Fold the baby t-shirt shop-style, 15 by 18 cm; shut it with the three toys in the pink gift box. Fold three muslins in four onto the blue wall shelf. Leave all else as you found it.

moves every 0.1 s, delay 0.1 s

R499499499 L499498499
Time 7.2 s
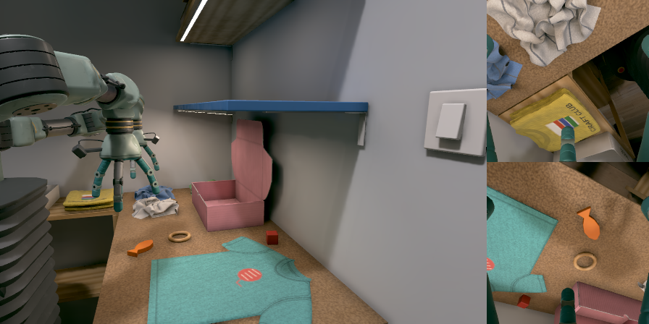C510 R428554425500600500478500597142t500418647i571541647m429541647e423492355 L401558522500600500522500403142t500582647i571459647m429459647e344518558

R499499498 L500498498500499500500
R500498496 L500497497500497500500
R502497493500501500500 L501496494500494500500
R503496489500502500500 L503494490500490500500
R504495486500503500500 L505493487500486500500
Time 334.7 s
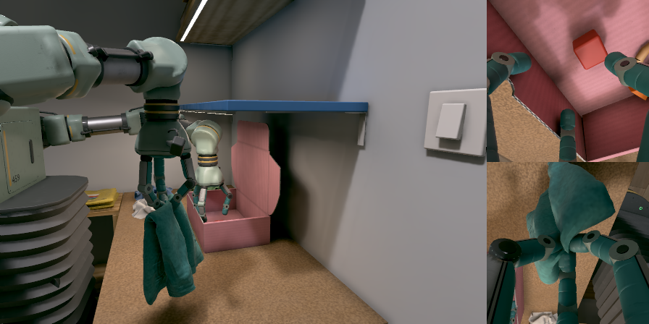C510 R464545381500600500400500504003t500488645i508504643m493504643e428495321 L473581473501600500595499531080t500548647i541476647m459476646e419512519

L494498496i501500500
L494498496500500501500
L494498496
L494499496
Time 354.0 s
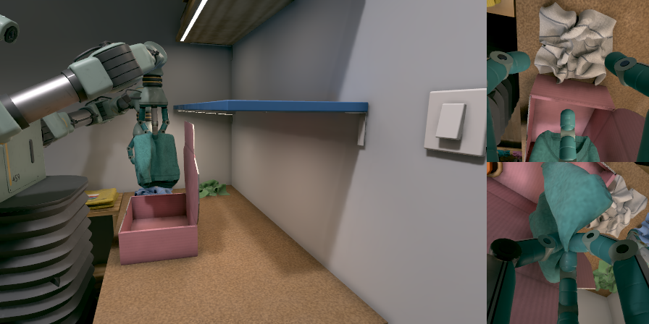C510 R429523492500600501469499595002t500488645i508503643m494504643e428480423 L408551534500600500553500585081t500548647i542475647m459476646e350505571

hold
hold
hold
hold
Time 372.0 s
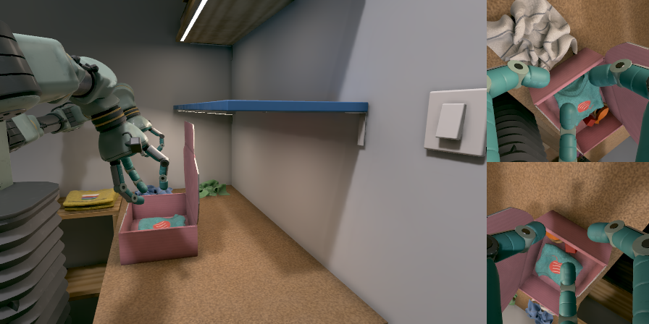C510 R449545406534591522408537491047t500468646i526515645m472516646e434494323 L414545531541591499586462534040t500530635i523487634m477487634e326512552

R510498499499496497500t500503499i496498499m503498499 L510498503501502498500t500500498
R510498500499497498500t500500501i500500501m500500501 L510498503501502498500t500499499i500500499m500500499
R510498500500497498500t500502499i497498499m503498499 L511498503
R510499500500497498500t500500501i501500501m500500501 L511498502501501499500t500498500i499500500m502501500
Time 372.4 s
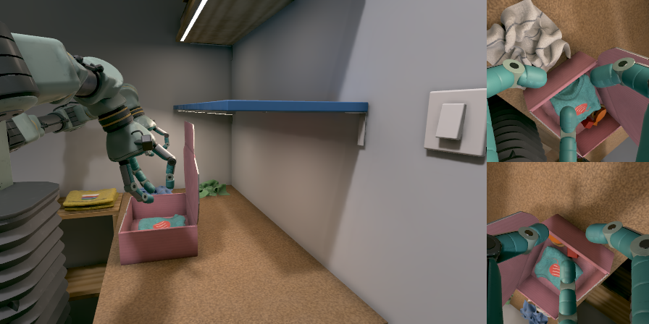C510 R454545406536591522410540484042t500470646i525514646m475515646e434494323 L419545533543590499586459531045t500531633i526485633m473485633e329512552

R510499500t500503499i497498499m503498499 L511498502t500499500i496502499m503502499
R511499501500499499500t500501501i500500501m500500501 L512498502t500499500i498501500m502501500
R511499502t500502499i497498499m504498499 L512499502t500499500
R512499503t500500501i500501501m500500501 L513499502t500498500
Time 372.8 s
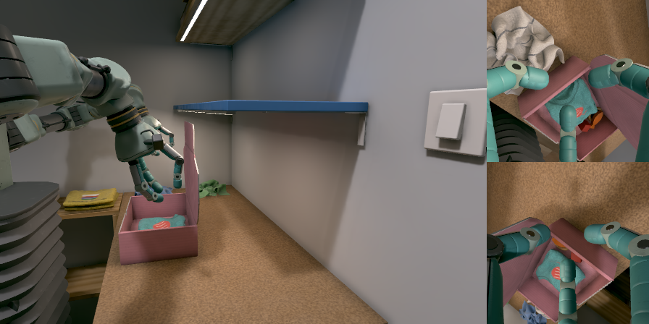C510 R458545407537590523411541482039t500472646i524513646m476514646e434495323 L424545534544590499586459530041t500530633i524486632m476486632e333511552

R514499504 L515499502e515493498
R517499505i501501501 L518499502i499500500
R519500506t500501500 L520499502t500497498i496502498m504502498
R520501507i499499500m501499500 L521500503t500498500i499501500m502501500
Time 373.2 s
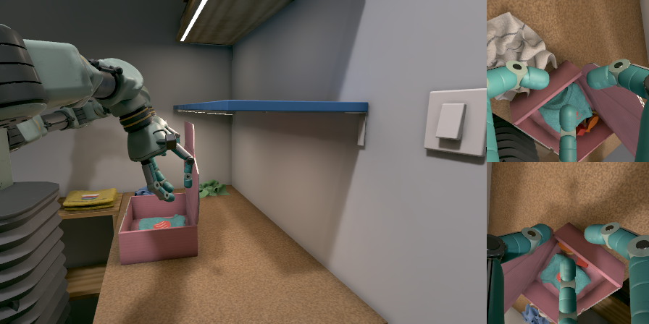C510 R464545409537590523411541482039t500472647i524514647m477513647e435496326 L430545536544590499586459530040t500528633i524486633m476486633e338508551

R519501507m501500500 L520500502t500498499i498502499m503502499
R516500506t500501500 L518500502t500501501i501500501m499500501
R512499504 L512499501t500500501m499500501
R507499502 L507498500
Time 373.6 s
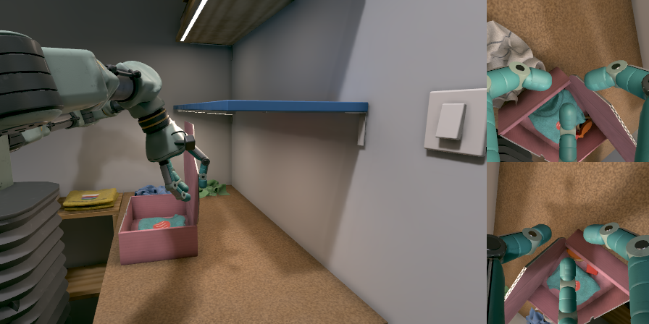C510 R471546412537590523411541482037t500473647i523513647m477513647e436497329 L437546537543590499586459530035t500526632i522488632m478487632e343508550

L503498499
hold
R499499499
hold
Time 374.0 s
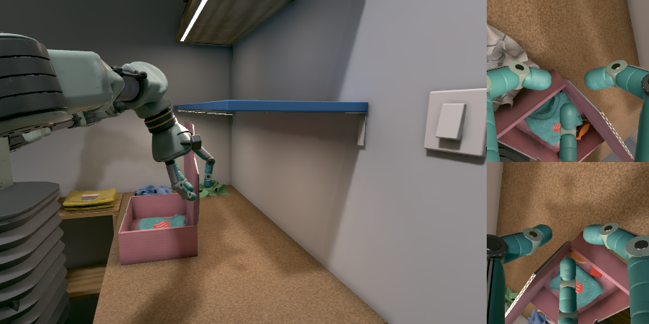C510 R473546413537590523411542482036t500474647i523513646m477513647e437497330 L439546537544590499586459530036t500526633i523487633m477487633e345507550

hold
R499499502 L499498496
R498499505t500501500 L500498492m501500500
R496498510 L502498487
R495498514m501499500 L504499483t500499499i499500499m501500499
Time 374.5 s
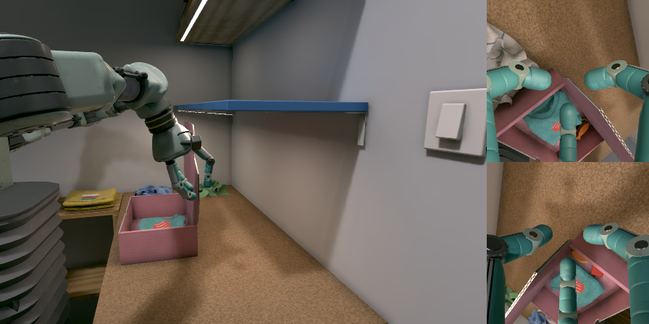C510 R473546414537590523411541482036t500474647i523513646m477513647e437497331 L440545536544590499586459530036t500526633i523487633m477487633e346507550

R494499517i499499500 L505499481i499500500m501500500
R495499517t500501500i500499500 L504498482
R495499513t500504498i495497498m505497498 L504498485t500498499i497502499m503502499
R496498509t500503500i497499500m503498500 L503498488t500497500i498502500m502502500
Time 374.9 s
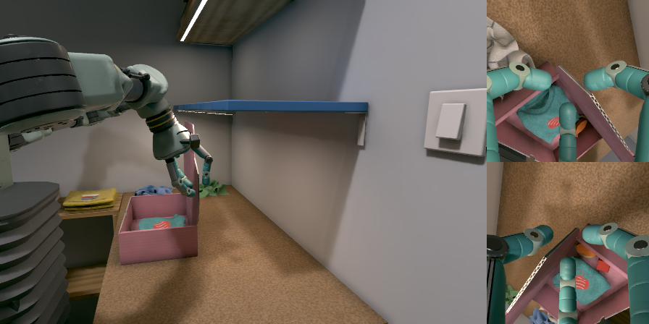C510 R471546421537590523411541482033t500476646i522512646m479512646e439496338 L442546529544590499586459530034t500525632i521487632m479487633e349506549

R497498506t500504499i495497498m506497498 L502498491t500497499i496503498m504503498
R498498505t500501501i499500501m501499501 L501498493t500494497i491505495m509505495
R499499504t500503499i497498499m504498499 L501498494t500490494i487507491m514508491
R499499503t500509497i489494496m511494495 L501498495t500490495i488507492m513507492
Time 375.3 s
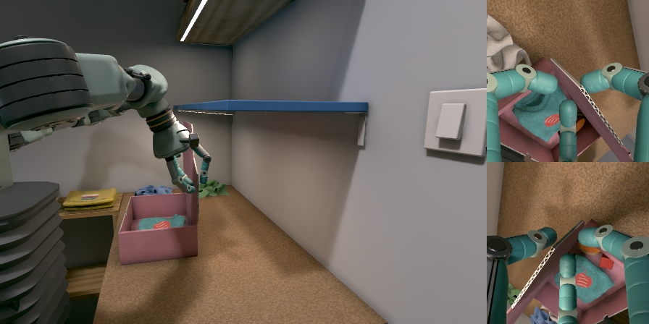C510 R470546424537590523411541482025t500479646i518510646m483510646e439496340 L443546526544590499586459530021t500520630i515491629m485491629e351506548

R499499502t500504501i497498501m503498501 L501498496i492505495
R499499501m500500502 L500499496t500496498i495503498
Rt500500501i499500500m500499500 Lt500493499i495503500m505503499
Rt500511495i487492493m513492493 Lt500494499i496503501m505503500
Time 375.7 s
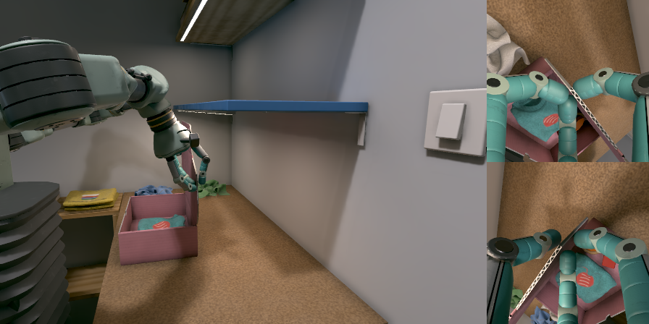C510 R470546425537590523411541482016t500483647i514508646m487508646e439496341 L443546525544590499586459530004t500514628i507496624m493496625e352506548

R500498499t500501500i500500501m499500501 Lt500494499i497502501m504502500
Rt500499501i503501502m498501502 Lt500494498
Rt500502499i501500500m499499500 Lt500495499i498501502m502501501
Rt500507497i494496496m506495496 L500501498t500497500i500500503m499500502
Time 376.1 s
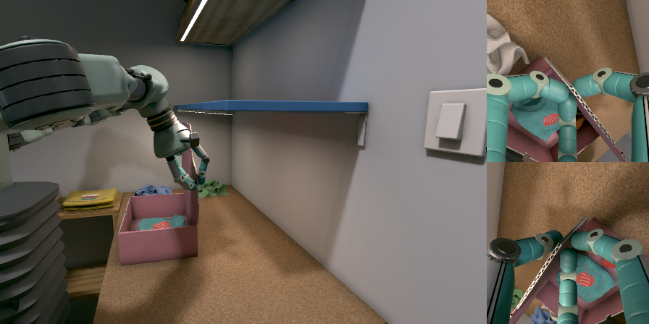C510 R470545425537590523411541482011t500486646i512507645m489507646e439496341 L443545525544590499586458530004t500513630i507496626m494496627e352506548

Rt500499501i502501502m497501502 Lt500499500i502499503m498499503
Ri504502503m495502503 Li504499503m496499502
Rt500497501i506503503m493502503 Lt500501500i504498503m496499502
Ri502501501m497501501 Li504499502
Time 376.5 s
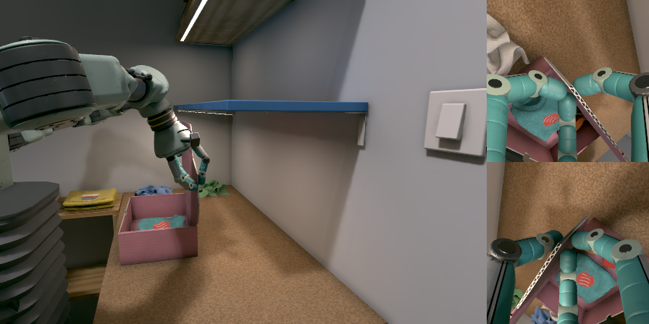C510 R471546425537590523411541482012t500486647i512507646m488507647e439496341 L443545525544590499586459530007t500514632i508494629m491494630e352506548

Rt500499500 Li503499502m498499502
Rt500501500m501500500 Lt500499500i501500501
R499499499500501500500t500501500 L499498499500499500500
R499499499501502500500 L499498499499498500500t500500501i502499501m498499501
R499499499502504501500 L499498499498496500500
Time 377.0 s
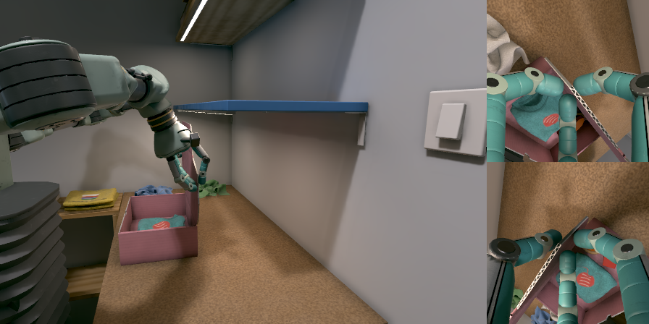C510 R471546425537590523411541482015t500485647i513508647m486508647e439496341 L443546525544590499586459530011t500514632i511493632m489493632e352506548

R499499499503507502500 L498498499497494500500t500501501
R498499499504509503500 L498499499496491500500
R498499499505511503500m500499499 L498499499495489500500
R497499498505512503500 L498499499494488500500
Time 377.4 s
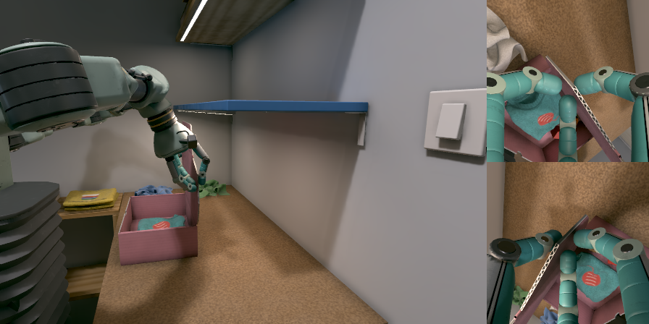C510 R470546425537590523409540491015t500485647i513508647m487508647e440496341 L443546525544590499583460538014t500515633i513492632m487493632e352506548

R497499498505512503500 L497498498494488500500t500499499
R496499499505512503500 L496498497494488500500
R496498499505512503500 L496498497494488500500
R495498498505512503500 L496498497494488500500
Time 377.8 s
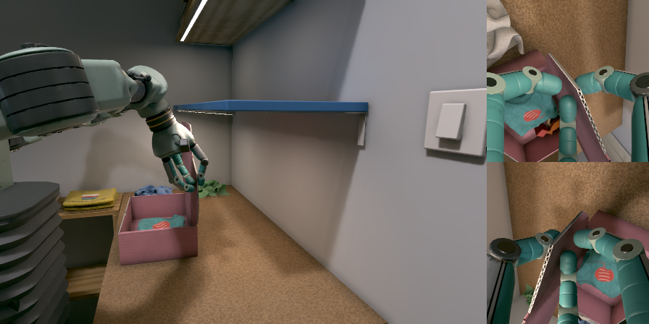C510 R470546425537590523407536508015t500485647i513508647m487508646e440498341 L442546525544590499576464554014t500516633i513492632m487492632e351507548

R494499498505512503500 L495498497494488500500
R494499498505513503500m500498500 L494498496495488500500
R493499499505513503500 L494498496495488500500
R493499499505512503500t500502499m499497501 L494498495494488500500t500498499m498501501
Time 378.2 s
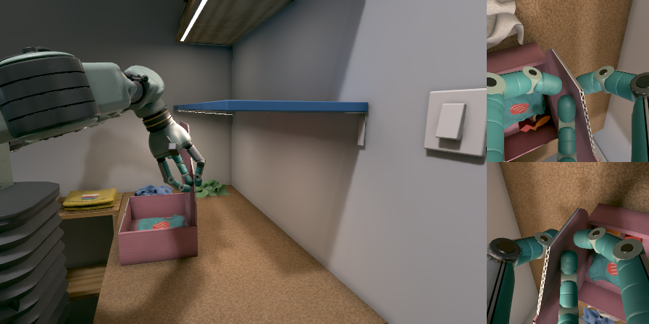C510 R468546425537590523408531525015t500484647i513508647m488509646e440499341 L441546524544590499566469568015t500516633i513492632m488491632e350508549

R493499499505512503500 L494498495494488500500m498502501
R493499499505512503500m498497501 L494498494494488500500
R492499500505511503500t500504498m497496500 L494498494495488500500
R492498501505511503500m496496500 L495498494495489500500t500497498m497503500
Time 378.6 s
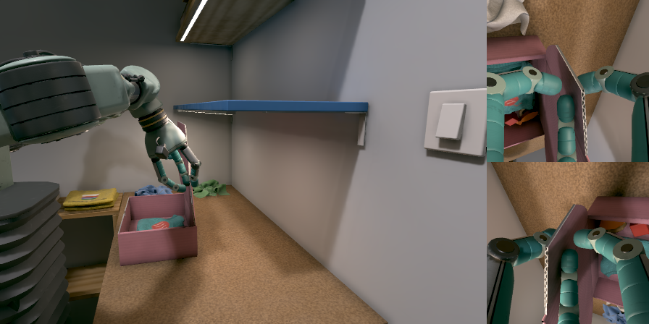C510 R466546425537590523413526542015t500483647i513508647m489509647e440500341 L439546523544590499554475580015t500516633i513492632m489491632e349508549

R493498501505511503500t500505498 L495498494495489500500m496503501
R493498501505511503500t500506498m495497501 L495498493495490500500
R493499502504510503500m494497501 L495498493495490500500t500496497m495503501
R492499502504509502500t500507497m493497501 L495498492495490500500m495503501
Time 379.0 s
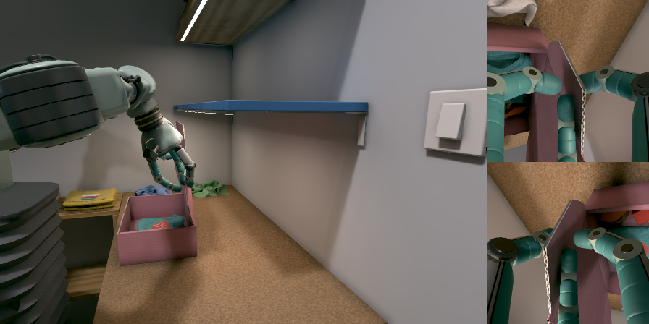C510 R463546425537590523419519555015t500482648i513508647m490507646e441501342 L437546522544590499542480589015t500517633i513492632m489492632e348509549

R493499503504509502500t500508497 L496498492495490500500t500495497
R493498503504509502500t500509496m492498502 L496498492495491500500m495503501
R494498503504508502500t500509496 L497498493496493500500t500494497m495503501
R495499502503505501500t500510496m493498502 L498499494498495500500m495503501
